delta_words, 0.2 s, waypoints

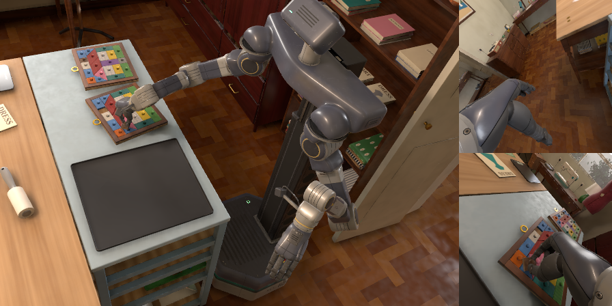R -239 1219 1157, 0 100 0, -73 0 68, 2, tips 15 34 124, 16 58 126, 7 45 65, -10 41 58, -21 41 52. L 308 1126 574, 0 100 0, 54 0 84, 96, tips 15 12 123, 21 -106 124, 4 -106 125, -13 -107 122, -28 -104 102. Base. Camera 1296, 11 75 65, 99 -14 0

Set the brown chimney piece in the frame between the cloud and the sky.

R left 32 down 1 away 31 cw 13 close 2t501509497i501490497m500500500r500500500l501499500 L right 0 B500500500
